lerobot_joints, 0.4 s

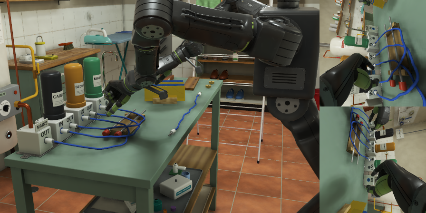R joints 118 51 -143 121 9 -34 56, 528 -210 126, 59 -25 -77, 52 84 12, 18, tips 15 23 125, 15 70 125, 6 43 75, -10 40 66, -21 39 59. L joints 108 29 -136 106 11 -36 66, 577 104 96, 58 22 -78, -50 86 -13, 19, tips 15 -23 124, 15 -70 126, 7 -44 74, -10 -41 66, -21 -39 59. Torso joints 436. Base. Camera 33 1179 474, 30 -91 -29, -95 -31 -1
{"right_j1.pos": 118.0, "right_j2.pos": 51.1, "right_j3.pos": -142.6, "right_j4.pos": 120.9, "right_j5.pos": 9.0, "right_j6.pos": -33.6, "right_j7.pos": 55.8, "right_grip.pos": 19, "right_thumb_x.pos": 15.2, "right_thumb_y.pos": 23.3, "right_thumb_z.pos": 124.6, "right_index_x.pos": 15.4, "right_index_y.pos": 70.4, "right_index_z.pos": 125.3, "right_middle_x.pos": 6.1, "right_middle_y.pos": 43.1, "right_middle_z.pos": 74.6, "right_ring_x.pos": -10.2, "right_ring_y.pos": 39.9, "right_ring_z.pos": 66.1, "right_little_x.pos": -21.1, "right_little_y.pos": 39.1, "right_little_z.pos": 59.4, "left_j1.pos": 108.2, "left_j2.pos": 29.1, "left_j3.pos": -136.2, "left_j4.pos": 106.4, "left_j5.pos": 11.2, "left_j6.pos": -36.0, "left_j7.pos": 66.0, "left_grip.pos": 20, "left_thumb_x.pos": 14.7, "left_thumb_y.pos": -23.3, "left_thumb_z.pos": 124.2, "left_index_x.pos": 15.3, "left_index_y.pos": -70.4, "left_index_z.pos": 125.5, "left_middle_x.pos": 6.6, "left_middle_y.pos": -43.8, "left_middle_z.pos": 74.5, "left_ring_x.pos": -9.6, "left_ring_y.pos": -40.7, "left_ring_z.pos": 66.5, "left_little_x.pos": -21.0, "left_little_y.pos": -39.0, "left_little_z.pos": 59.4, "t1.pos": 435.7, "forward.pos": 0.0, "left.pos": 0.0, "turn_left.pos": 0.0}

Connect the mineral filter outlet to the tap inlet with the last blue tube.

{"right_j1.pos": 118.1, "right_j2.pos": 68.8, "right_j3.pos": -137.1, "right_j4.pos": 130.6, "right_j5.pos": 25.5, "right_j6.pos": -47.6, "right_j7.pos": 37.5, "right_grip.pos": 19, "right_thumb_x.pos": 15.4, "right_thumb_y.pos": 23.1, "right_thumb_z.pos": 124.0, "right_index_x.pos": 15.3, "right_index_y.pos": 69.9, "right_index_z.pos": 125.2, "right_middle_x.pos": 6.0, "right_middle_y.pos": 43.2, "right_middle_z.pos": 74.7, "right_ring_x.pos": -10.3, "right_ring_y.pos": 39.9, "right_ring_z.pos": 66.0, "right_little_x.pos": -20.8, "right_little_y.pos": 39.0, "right_little_z.pos": 59.5, "left_j1.pos": 105.5, "left_j2.pos": 24.5, "left_j3.pos": -126.6, "left_j4.pos": 114.4, "left_j5.pos": 30.1, "left_j6.pos": -59.1, "left_j7.pos": 62.7, "left_grip.pos": 20, "left_thumb_x.pos": 15.4, "left_thumb_y.pos": -23.8, "left_thumb_z.pos": 124.7, "left_index_x.pos": 15.6, "left_index_y.pos": -70.9, "left_index_z.pos": 125.4, "left_middle_x.pos": 6.5, "left_middle_y.pos": -43.8, "left_middle_z.pos": 74.6, "left_ring_x.pos": -9.6, "left_ring_y.pos": -40.7, "left_ring_z.pos": 66.6, "left_little_x.pos": -21.6, "left_little_y.pos": -38.9, "left_little_z.pos": 59.3, "t1.pos": 436.0, "forward.pos": -0.2, "left.pos": 0.0, "turn_left.pos": 0.0}
